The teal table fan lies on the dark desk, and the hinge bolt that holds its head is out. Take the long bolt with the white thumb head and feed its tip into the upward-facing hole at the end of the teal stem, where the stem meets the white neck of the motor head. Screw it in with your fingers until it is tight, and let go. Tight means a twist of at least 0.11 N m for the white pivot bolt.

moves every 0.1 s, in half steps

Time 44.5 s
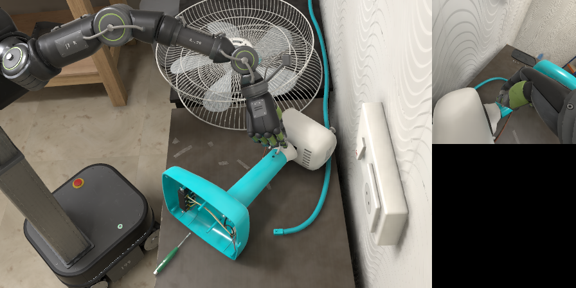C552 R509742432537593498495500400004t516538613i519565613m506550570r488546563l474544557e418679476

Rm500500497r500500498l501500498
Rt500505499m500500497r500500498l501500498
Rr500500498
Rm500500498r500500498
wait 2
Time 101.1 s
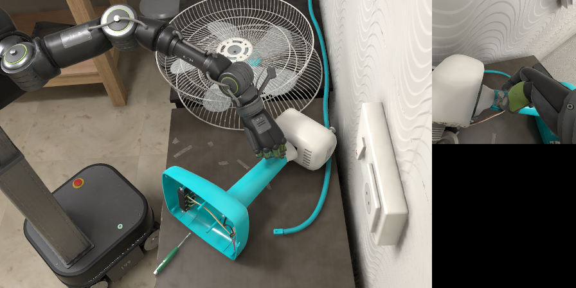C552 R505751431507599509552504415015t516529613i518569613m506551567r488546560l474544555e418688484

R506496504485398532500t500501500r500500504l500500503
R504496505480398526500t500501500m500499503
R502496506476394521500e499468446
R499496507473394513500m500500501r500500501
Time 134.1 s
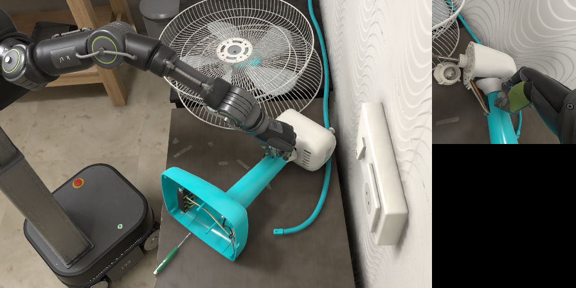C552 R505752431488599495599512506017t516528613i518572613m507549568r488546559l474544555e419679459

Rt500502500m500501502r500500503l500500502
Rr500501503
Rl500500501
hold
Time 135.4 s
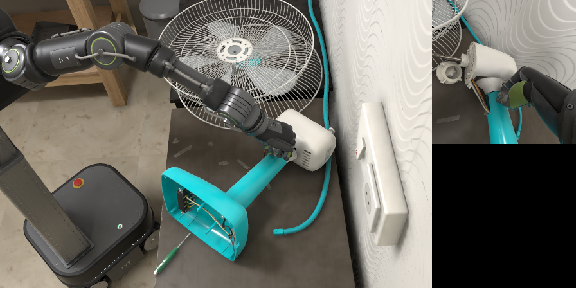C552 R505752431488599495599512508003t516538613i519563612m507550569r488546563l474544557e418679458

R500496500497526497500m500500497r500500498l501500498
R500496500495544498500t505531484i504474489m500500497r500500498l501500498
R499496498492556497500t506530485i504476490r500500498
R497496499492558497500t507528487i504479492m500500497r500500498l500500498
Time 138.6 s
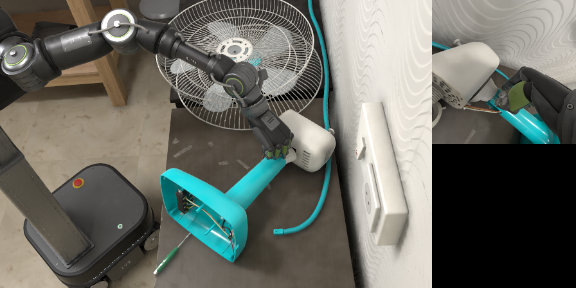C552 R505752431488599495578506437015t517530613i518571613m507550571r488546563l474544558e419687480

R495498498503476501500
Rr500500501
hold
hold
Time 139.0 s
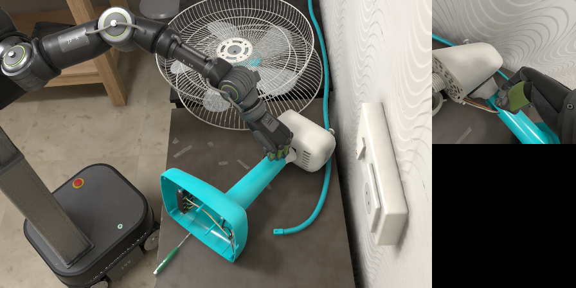C552 R504752431488599495584507446015t517530613i518571613m507550571r488546563l474544558e419684478

R497496499500504500500i500499500
R499496498499508498500t500506500i501494499
R500496500499510498500t500509500i501493499
R498498501499508498500t500505499m500500499r500500499
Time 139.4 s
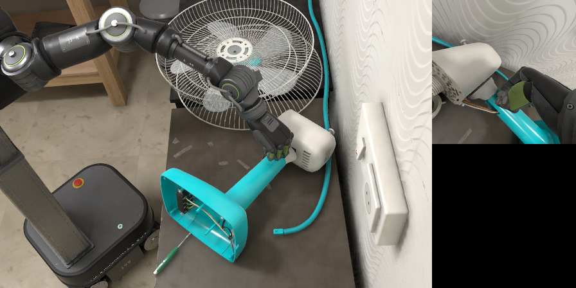C552 R505752431489599495581506442008t517534613i519566613m507550571r488546564l474544558e419685479

R496498502500506500500t499500500i500503500m499500500r499500500
Rt499503501i499505501
R498498501500502500500t500507498i500497500r500500499l500500499
R498498501499502498500t502516494i502486498m501500498r500500498l500500498
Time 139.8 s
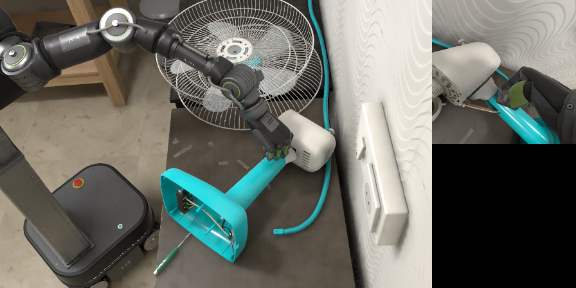C552 R504752431489599495580506440006t516537613i518568613m506550570r488546563l474544558e419686479

R498498501497510499500t504523489i504477494l501500498
R498496501497516499500m501500497r500500498l501500498
Rt504524490i503479493m500500497r500500498l501500498
R498496501500504500500r500500498
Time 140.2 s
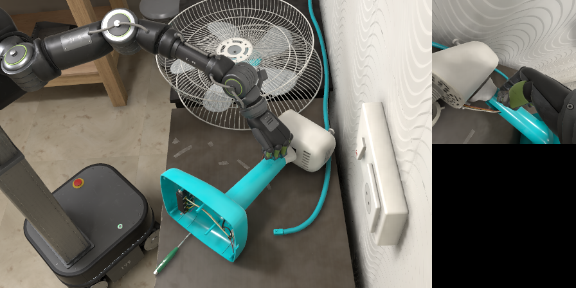C552 R504752431489599495575505434002t516539612i521563613m507550568r488546561l475544556e419688480

Rt504523491i501482494m500500497r500500498l500500498
Rt504521491i499483494r500500498l500500498
Rt504518492i498486495m500500498r500500498
R499498503499506498500t504515494i498488496m500500498r500500498l500500498
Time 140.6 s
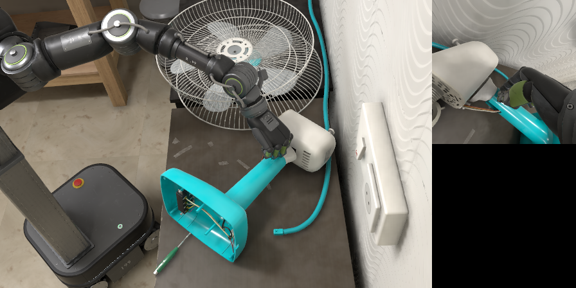C552 R504752431489599495575505434001t515540613i520564613m507550564r488546559l475544553e419688480

R498496501497518499500t505516494m500500498r500500498
R497496499497528499500t507522490i503482494m500500498r500500498
R497496499495532498500t507524489i503480493m500500498r500501498l500501499
R496496500497528497500
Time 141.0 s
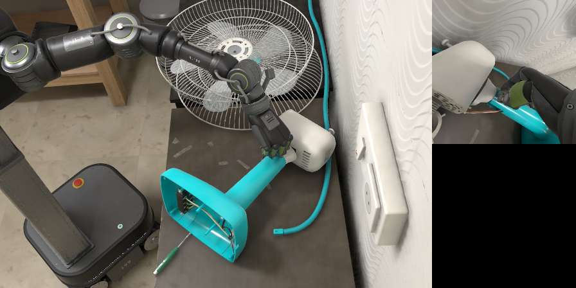C552 R505752431489599495563503422001t514540613i519564612m507550562r488546556l474544552e420692480

Rt508524489
R497496499
hold
hold
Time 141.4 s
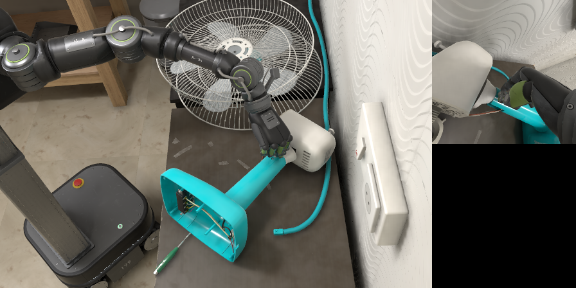C552 R505752431489599495558502419001t513540613i519564612m507550561r488547556l474545551e420694480

R496496500497512499500
R496496500497522499500
R496496500496528500500t510524489r500501499l500501500
R496496500497526499500
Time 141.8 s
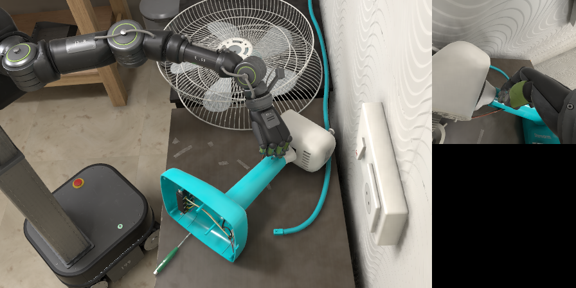C552 R505752431489599495550501413001t513540613i519563612m507550561r488547556l474545551e421696477

R495496498497518499500
hold
Rt512525489i503481494
hold
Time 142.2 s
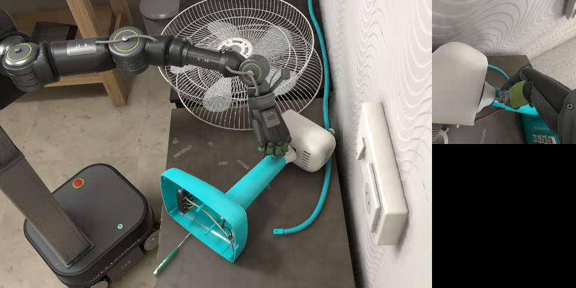C552 R505752431489599495541500409001t513539613i519563612m507550561r488548555l474546551e421698474

hold
R495496498502508495500t512526488
R493496499502516490500t512523490i503484495
R493496499502520488500t512521491i502487496
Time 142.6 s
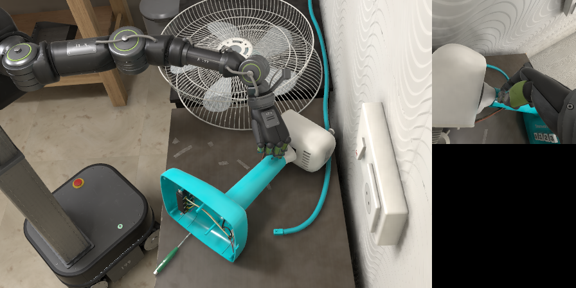C552 R505752431491600496537500407002t514539613i519563612m507550561r488548555l474546551e421697474

R493496499502520488500t511519493i501489497
R493496499t505516493
R493496499501506497500t502518492i501486496
Rt498512494i502486496
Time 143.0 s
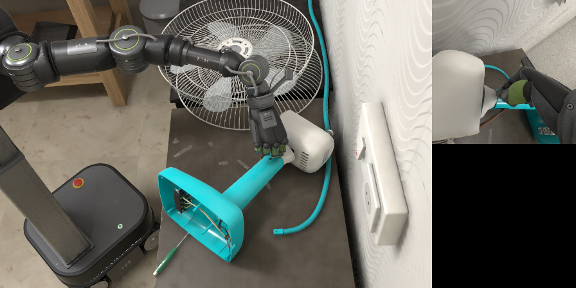C552 R505752431496600498528499404000t524548610i520560612m507550561r488548555l474546551e421698475

Rt495511496i502487496
Rt494506499i501491497
R496496502t496504500i501493498
R496494502t495494502i500501500m500500503r500498502l500499501
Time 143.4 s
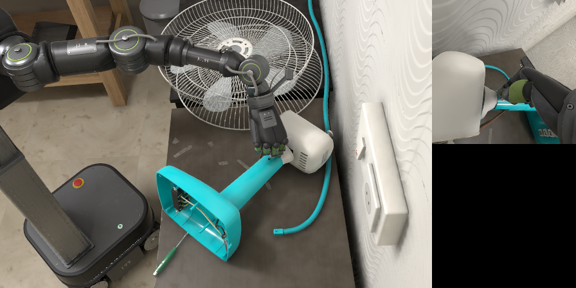C552 R505752431496600498527499404000t522549611i520560612m507550561r488548555l474546551e421698474

R496494502t494482503i498512502m500499506r500498506l500499505
Rt494479502i498516502m500499507r500499505
Rt494478501m500500506r500500504l500499503
Rt497483499m500501504r500500504l500499503
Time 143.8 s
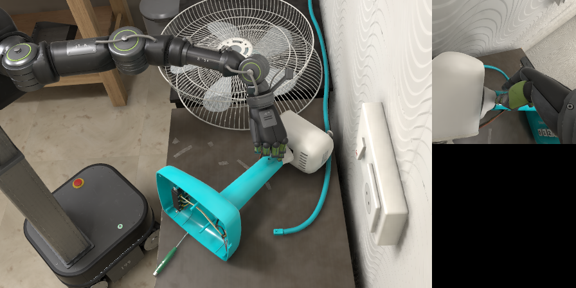C552 R504751431496600498527499404014t517531614i518573613m507549568r488546560l474545555e421698474

Rt499492500l500499503
Rt500498500
hold
R498494501
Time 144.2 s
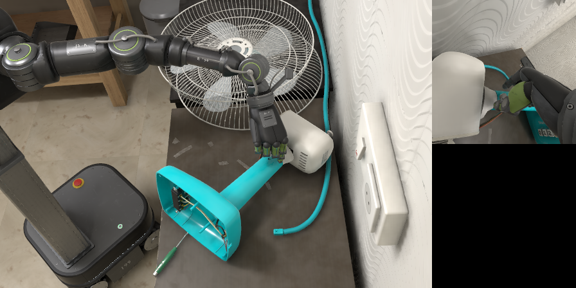C552 R505751431496600498528499404023t516523614i518576613m507550570r488546563l474544558e421698474

R498490501
R498486501501490502500t500501500
R496486502502468504500
R493488503501448508500e490470550
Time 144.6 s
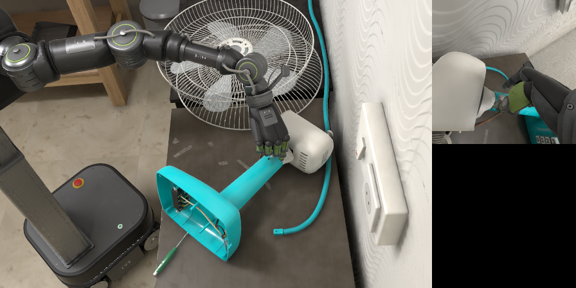C552 R505750431495600498536500407023t516524614i518576613m507550570r488546563l474544558e421695477

R491490504499438509500
R492490501499440509500
R494492500501448508500
R496494500500462506500
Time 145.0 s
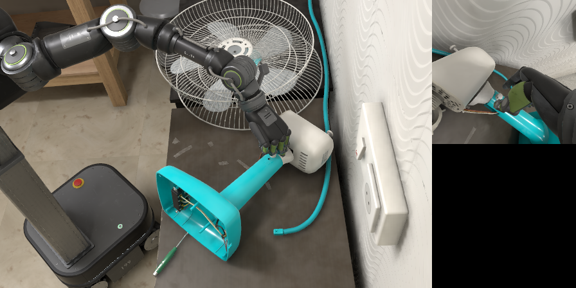C552 R503748431489599495572505431023t516524614i518576613m507550570r488546563l474544558e419687482

R496496500
R496496502500494500500
hold
R498498501
hold
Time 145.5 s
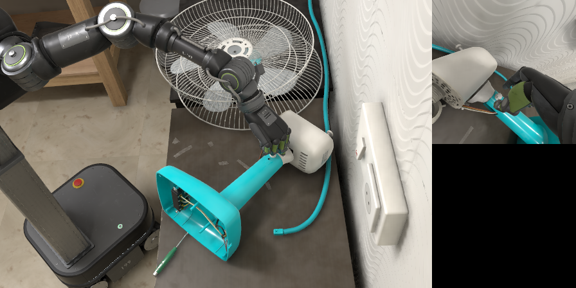C552 R503748431489599495576505435023t516524614i518576613m507550570r488546563l474544558e418685482

Rt500498500i500503500m499500503
Rt500490501i502511500m499502518
Rt500481501i504519498m499518536
Rt500477500i506519497m500539540
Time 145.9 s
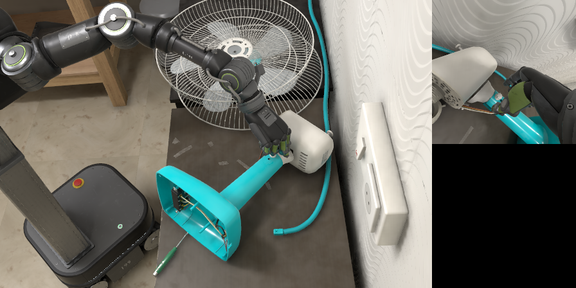C552 R503748431489599495576505435045t516512615i520589612m505557598r488546563l474544558e418685482

Rt500482499i505516497m501545526
Ri505508498m502536509
Ri503504499m501520500
hold
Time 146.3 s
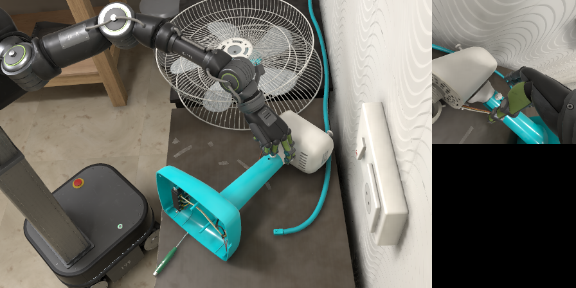C552 R503748431489599495576505435084t516498614i526600610m507600615r488546563l474544558e418685482

Rt500502500i500498501m500501499
R496498500t500507499i500492502m500493499
R494502500t500511500i500490503m500489500
Rt500510500i500491502m500489500
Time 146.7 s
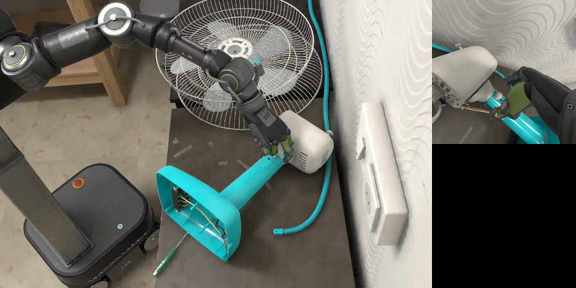C552 R503748431489599495576505435070t516506613i526592612m507593614r488546563l474544558e418684482

R496504502t500511500i500492502m500488500
R497506499499502503500t500511500i500491502m500489500
R497508499t500510500i500492501m500488500
R497506499500502500500t500509500i500489501m500488500
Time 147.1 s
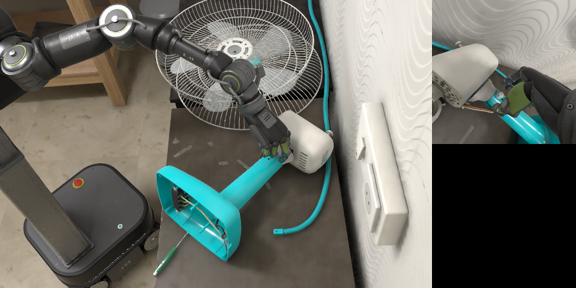C552 R503750431488599495575506434046t516518614i526581614m507579615r488546563l474544558e419686482

R496504502t500509500i500488500m500489500
R496502502499502498500t500510500i500494500m500494500
R496502502t500504500i500495500m500496500
Rt500504500i500497500
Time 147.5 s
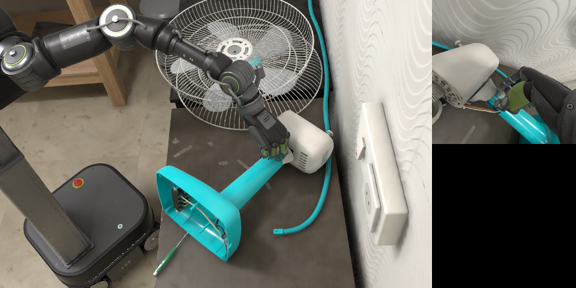C552 R503751431489599494574505433028t516527614i526572614m507571615r488546563l474544558e419686482

R497500499t500503499i499500500m500498499
Rt501511497i500497499m500495498r500500499l500500499
Rt500503499i500499500m500499500r500500501
Rt501507499i500496500m500497500r500500499
